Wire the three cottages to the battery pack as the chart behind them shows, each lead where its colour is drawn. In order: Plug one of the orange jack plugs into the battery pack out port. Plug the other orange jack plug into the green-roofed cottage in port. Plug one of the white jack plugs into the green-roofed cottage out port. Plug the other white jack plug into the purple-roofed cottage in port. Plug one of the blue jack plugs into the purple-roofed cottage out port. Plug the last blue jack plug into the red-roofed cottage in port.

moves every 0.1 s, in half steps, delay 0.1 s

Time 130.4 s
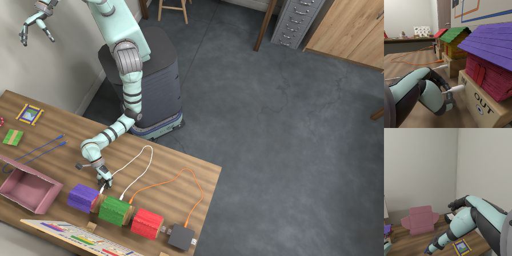C567 R346695425517563424413474459081t513490603i518589604m503590605e313668525 L396798296477572434406502534000t514469590i516457591m506462553e423791392

hold
hold
Lt502488494i502511492
Lt501497499i500501497m500501504
Lt500507501i498488500m500502507
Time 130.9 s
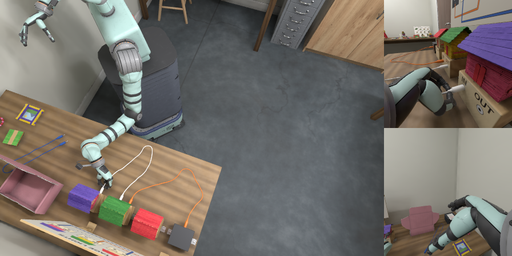C567 R346695425517563424413474459081t513490603i518589604m503590605e313668525 L397798296477572434406501534000t514469590i516457591m506462553e423791392

Lt500511501i498484500m500500505
Lt500513502i498484501m500500503
Lt500508501i499492501m500499505
Lt500503499i500498500m499500506
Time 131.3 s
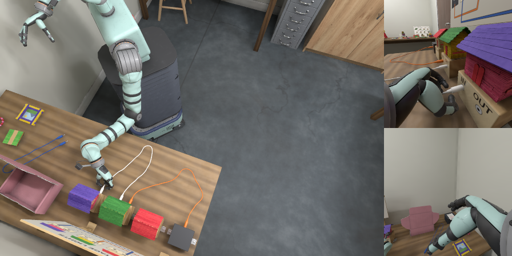C567 R346695425517563424413474459081t513490603i518589604m503590605e313668525 L396797296477572434406501534013t514479591i514442591m506463559e423791392

Lt500500499i500501500
hold
Lm500499502
L503492506
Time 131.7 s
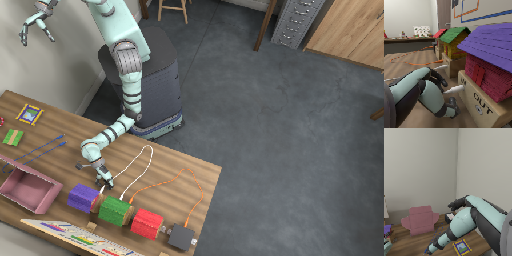C567 R346695425517563424413474459081t513490603i518589604m503590605e313668525 L396797296477572434406501534017t514481590i514440592m505464564e423791392

L505482513
L509468525m501500500
L513454540m500500498
L512446552498506500500e505510525
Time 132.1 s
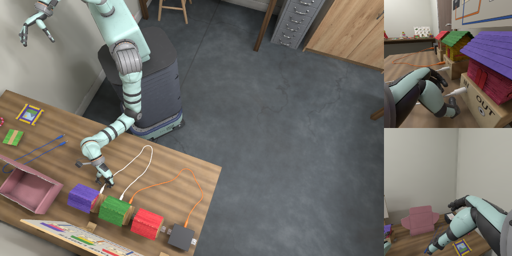C567 R346695425517563424413474459081t513490603i518589604m503590605e313668525 L397794299477572434406501534017t514481590i514440592m505463565e423791394

L503446559498516502500e519510528
L493452556498526504500e523510527
L485462544497534506500e541506513
L479468538499536506500e550502502
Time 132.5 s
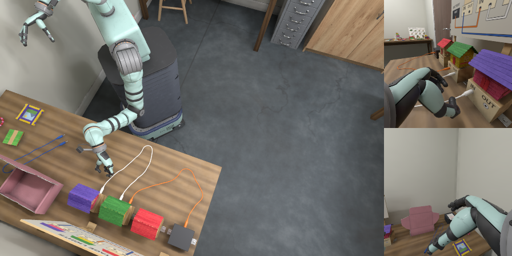C567 R346695425517563424413474459081t513490603i518589604m503590605e313668525 L398783311468570436411500545017t514481590i514440592m505463563e426794401

L478472536499536506500e544500501
L478474534497536506500e538500505
L476474533497538506500e534498504
L476472535497538506500e534496500
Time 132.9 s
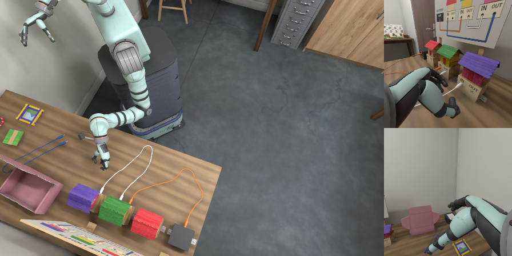C567 R346695425517563424413474459081t513490603i518589604m503590605e313668525 L392777319449567446426498567017t514481590i514440592m505463563e436794402

L476472535497536506500e534496498
L476472533499538508500
L476472531499538508500
L476474531497536506500
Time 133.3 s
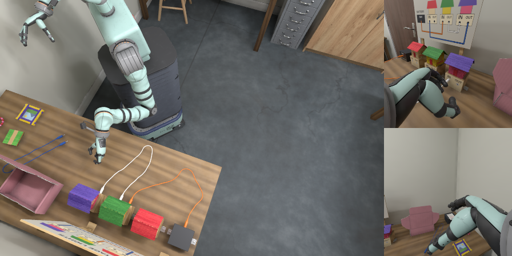C567 R346695425517563424413474459081t513490603i518589604m503590605e313668525 L386771327433564462448496585017t514481590i514440592m505463563e443793401

L476474533497536506500
L476472533497538508500e536486482
L474472531497538508500e535484478
L476472531499536506500
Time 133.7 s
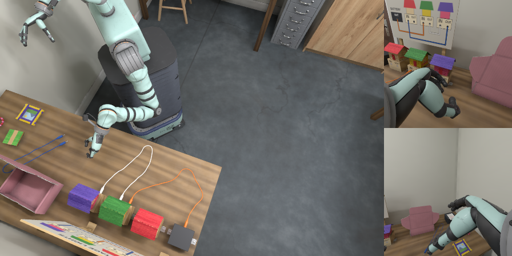C567 R346695425517563424413474459081t513490603i518589604m503590605e313668525 L380766334423560481473497596017t514481590i514440592m505463563e450791399

L476472531499536506500
L474474533497538508500
L474472533497538508500
L476472529497536506500
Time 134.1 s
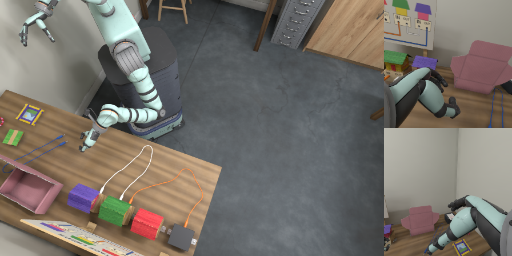C567 R346695425517563424413474459081t513490603i518589604m503590605e313668525 L374761342418557502501498600017t514481590i514440592m505463563e455788394

L477474527499532506500
L481480524499526506500
L488486517500518504500
L495490509500510502500
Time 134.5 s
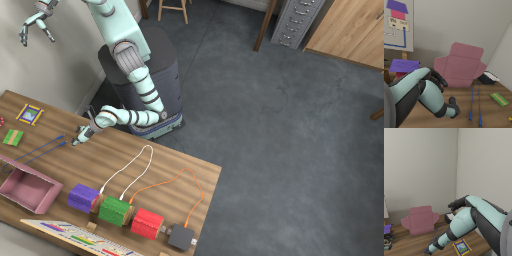C567 R346695425517563424413474459081t513490603i518589604m503590605e313668525 L369756348418553521525500597017t514481590i514440592m505463563e457784388

hold
hold
hold
B500500501
B500500505
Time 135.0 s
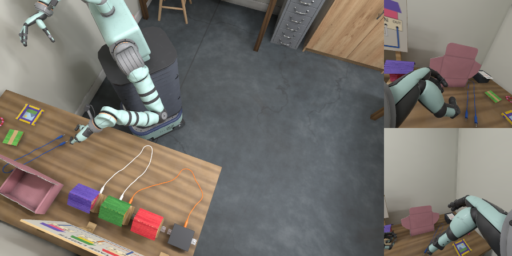C567 R346695425517563424413474459081t513490603i518589604m503590605e313668525 L368755349419553525529500596017t514481590i514440592m505463563e458784387

B500499511
B500499517
B500498523
B501498529
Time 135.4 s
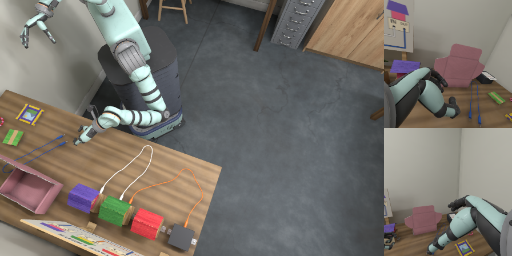C567 R348695422520563425415474455081t513490603i518589604m503590605e312668522 L373755347418553522525500597017t514481590i514440592m505463563e461784389

B501498534
B500497539
B500497545
B501497550
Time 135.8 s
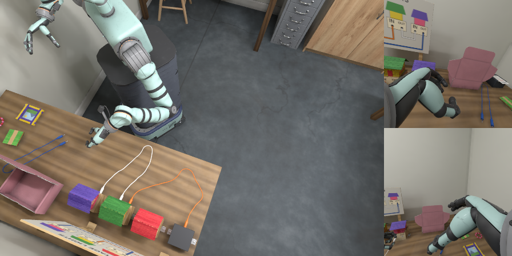C567 R354695416529563428420474446081t513490603i518589604m503590605e307668512 L388755344416553512514500599017t514481590i514440592m505463563e469784395

B501496554
B501496558
B501496562
B501496566
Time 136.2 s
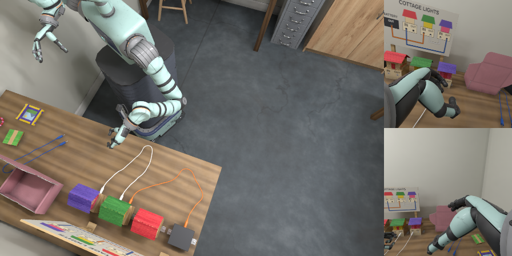C567 R366695407541563434431474433081t513490603i518589604m503590605e303668495 L411755343415553497497500600017t514481590i514440592m505463563e482784406

B501496570
B501495573
B501495575
B501495578
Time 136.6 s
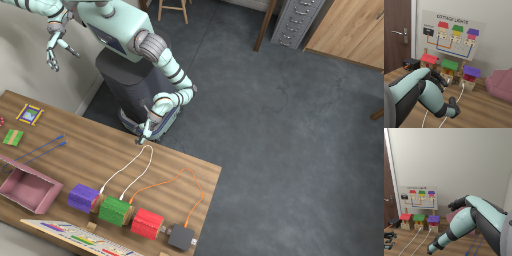C567 R382695400554563444447474419081t513490603i518589604m503590605e301668471 L440755346418553479475500597017t514481590i514440592m505463563e495784423

B501495580
B502494581
B502494582
B501495582
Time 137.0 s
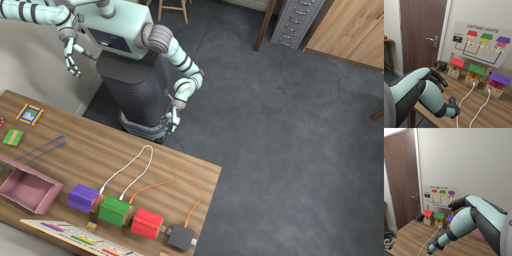C567 R402695395567563460469474409081t513490603i518589604m503590605e305668445 L472755358426553459452500588017t514481590i514440592m505463563e505784446

B501495582
B501494583
B501495583
B502495581
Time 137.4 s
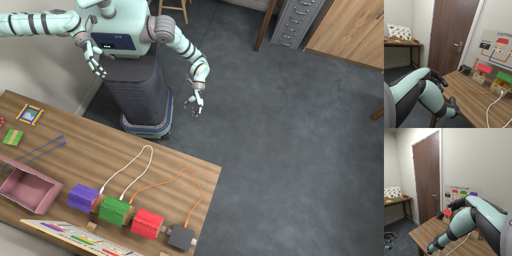C567 R423695396575563478494474404081t513490603i518589604m503590605e317668420 L499755379439553441431500572017t514481590i514440592m505463563e510784472

B502495579
B501495577
B501495575
B501495573
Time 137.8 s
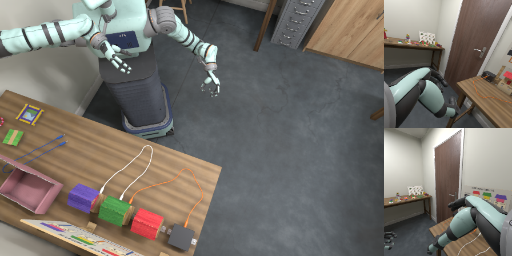C567 R442695402578563497517474405081t513490603i518589604m503590605e334668398 L521755403455553428415500553017t514481590i514440592m505463563e507784497

B501495570
B501496566
B501496562
B501496559
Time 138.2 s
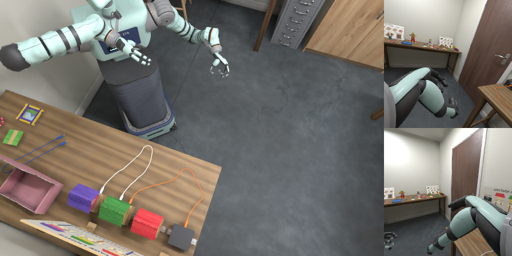C567 R456695411577563514537474411081t513490603i518589604m503590605e352668384 L533755429471553420406500534017t514481590i514440592m505463563e500784518

B501496555
B500497550
B500497544
B501497539
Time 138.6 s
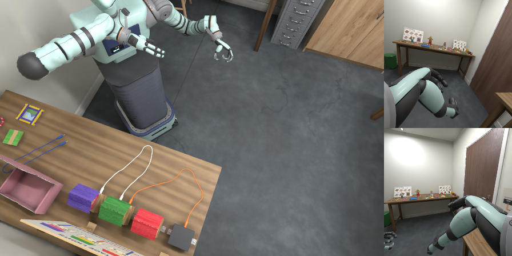C567 R466695420573563526551474418081t513490603i518589604m503590605e369668376 L539755450485553416402500518017t514481590i514440592m505463563e492784534

B501498534
B500498529
B500498524
B500499518
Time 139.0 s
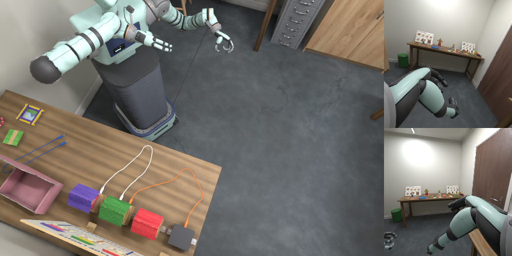C567 R472695426570563533559474424081t513490603i518589604m503590605e380668372 L541755464493553415400500508017t514481590i514440592m505463563e485784542

B500499511
B500500505
hold
hold
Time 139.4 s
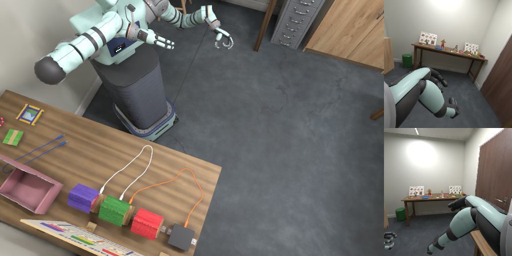C567 R473695428569563536562474426081t513490603i518589604m503590605e384668371 L541755468496553415400500505017t514481590i514440592m505463563e482784545

hold
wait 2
R496500502504500500500
R495508505509498505500
R493516509519496510500
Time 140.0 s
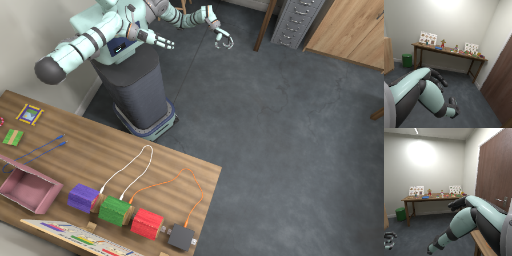C567 R473695428569563536562474426081t513490603i518589604m503590605e384668371 L541755468496553415400500505017t514481590i514440592m505463563e482784545

R488524513528496516500
R484530518538496519500
R481534524549494524500
R474532529559492529500
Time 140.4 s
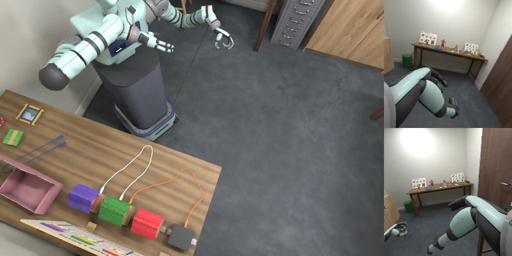C567 R471701431561560551565498424081t513490603i518589604m503590605e386674367 L541755468496553415400500505017t514481590i514440592m505463563e482784545

R468528534569494533500e498560466
R463518536580496536500e496568467
R459506537588496541500e494580465
R456490533595496544500e492594467
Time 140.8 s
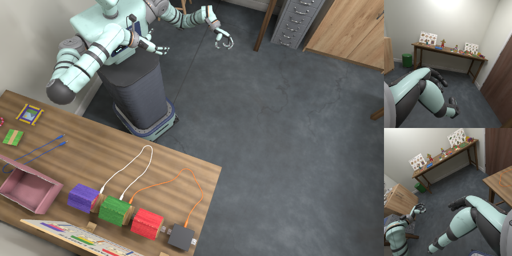C567 R465707440547537580562551440081t513490603i518589604m503590605e386687360 L541755468496553415400500505017t514481590i514440592m505463563e482784545

R455472523605498547500e482602470
R457454505613500552500e473608475
R462438483618500555500e466614482
R467428458626502556500e457620491
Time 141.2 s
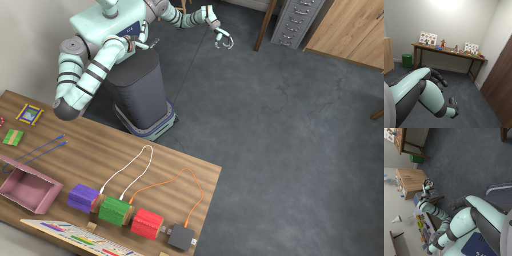C567 R455700445543483589534594502081t513490603i518589604m503590605e382707354 L541755468496553415400500505017t514481590i514440592m505463563e482783545

R472426428630502558500e446622499
R478434399632502558500e438622511
R482448369636502559500e429620524
R482470347638500557500e421614535
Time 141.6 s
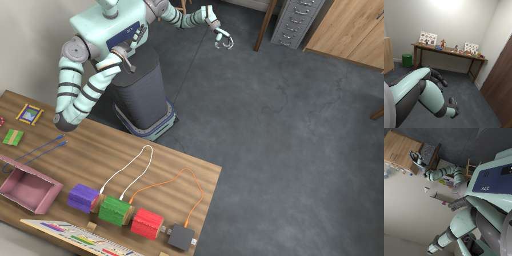C567 R450683428565437543499556583081t513490603i518589604m503590605e370732354 L541755468496553415400500505017t514481590i514440592m505463563e482784545

R480498330638500555500e416604546
R473528325637500551500e411592556
R462556330636500545500e405580565
R451582341634500541500
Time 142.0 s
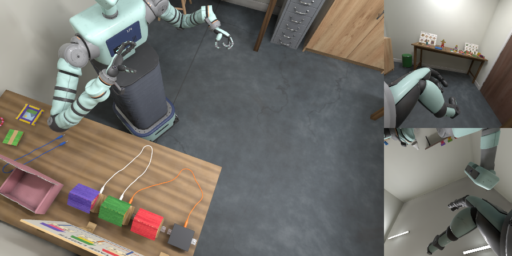C567 R446683390590460483496453588081t513490603i518589604m503590605e350752363 L541755468496553415400500505017t514481590i514440592m505463563e482783545

R441600360631500536500
R429610385625502531500e409536582
R420614412618504526500e413524584
R413614437610506523500e419510585
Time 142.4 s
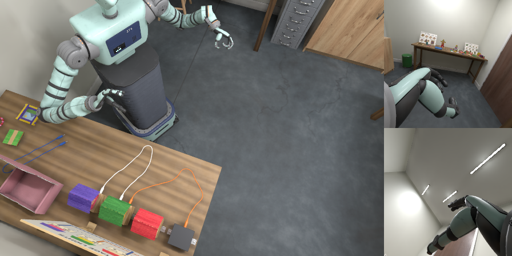C567 R433706358594515470518402509081t513490603i518589604m503590605e328761380 L541755468496553415400500505017t514481590i514440592m505463563e482784545

R408608459602510523500e425500586
R408598479590512521500e434490583
R410586497580512520500e440482579
R414572510571510517500e447474574
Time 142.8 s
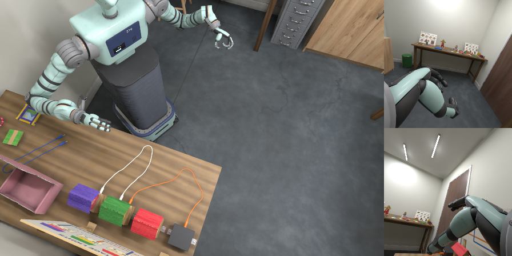C567 R413731349588546490530428437081t513490603i518589604m503590605e310761398 L541755468496553415400500505017t514481590i514440592m505463563e482784545

R421558519563508516500e454468565
R430546526555508515500e461466556
R440534529547508512500e466464550
R452522528539506509500e473466541
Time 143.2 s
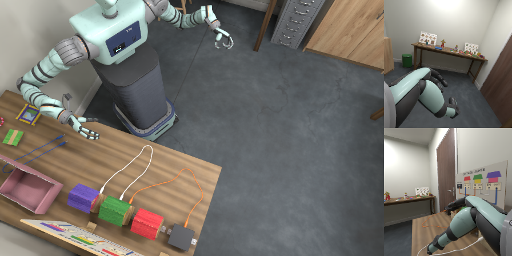C567 R396746353582556510531471409081t513490603i518589604m503590605e300755414 L541755468496553415400500505017t514481590i514440592m505463563e482784545

R461514525531504508500e480470532
R469510520523502507500e485476524
R480504514516502504500
R491502509510500501500
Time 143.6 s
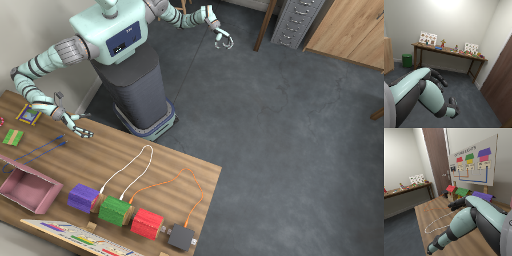C567 R387750359580556521528496404081t513490603i518589604m503590605e295749422 L541755468496553415400500505017t514481590i514440592m505463563e482784545

hold
hold
R498496500
hold
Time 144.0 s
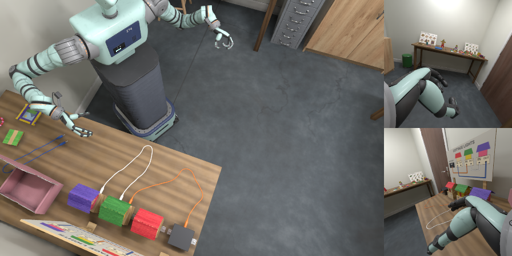C567 R386751360580556523528500404081t513490603i518589604m503590605e294747423 L541755468496553415400500505017t514481590i514440592m505463563e482784545

hold
Ri499500500m500493500
Ri497500500m500474495
Ri496500500m501455478
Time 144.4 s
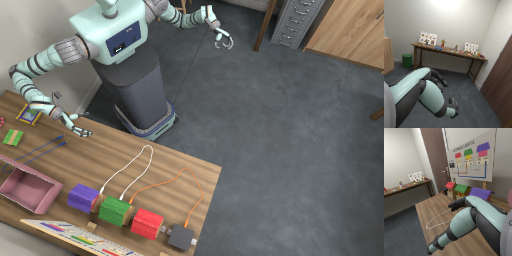C567 R385751360580556523528500404081t513490603i517589604m503585605e294747423 L541755468496553415400500505017t514481590i514440592m505463563e482784545

Ri496500500m502457461
Ri498500500m500474465
hold
Rm501498492
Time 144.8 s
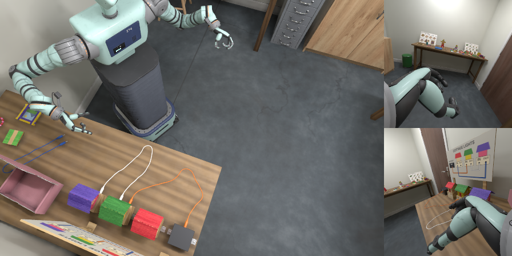C567 R386751360580556523528500404061t513490603i513588604m505538568e294747423 L541755468496553415400500505017t514481590i514440592m505463563e482784545

hold
R498500502t500503501i499497501
R490506501t500508501i499492501m500500499
R478512497500500502500t500511497i500488496
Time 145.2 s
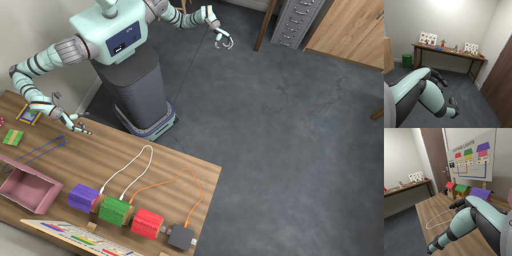C567 R385751360580556523528500404059t513491604i513587604m505537563e294747423 L541755468496553415400500505017t514481590i514440592m505463563e482784545

R459526493t500511492i500488491
R439538489498498504500t500511487i500489486
R427546487t500510489i500491490
R421550486500498504500t501512493i501490495
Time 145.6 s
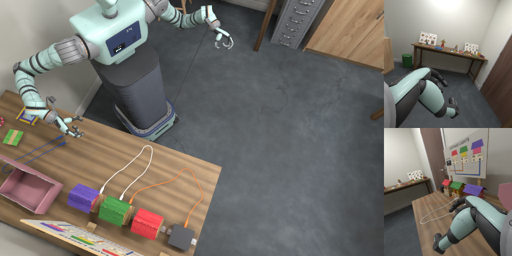C567 R374758358579557523528500404035t513506595i513570594m505537562e295750429 L541755468496553415400500505017t514481590i514440592m505463563e482784545

R419552486499498506500t501511497i501491499
R419552484t500503499i501495499
R419552484498498504500t500509498i502489497m500500498e513524512
R419554484497498506500t500501500i500499500m500499500
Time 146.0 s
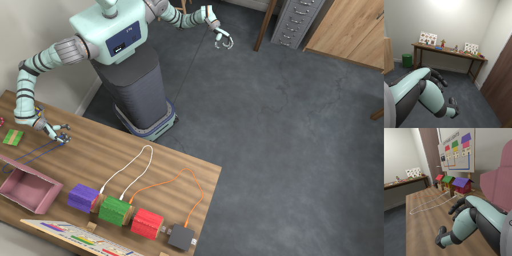C567 R356771354577559524530500404020t514516591i514561591m505537562e297755436 L541755468496553415400500505017t514481590i514440592m505463563e482784545

R419554484499498506500t500501500m500500501
R419552486499498506500i500501501m500500501
R419552484t500501500i500501501
R421552484499500506500t500501500
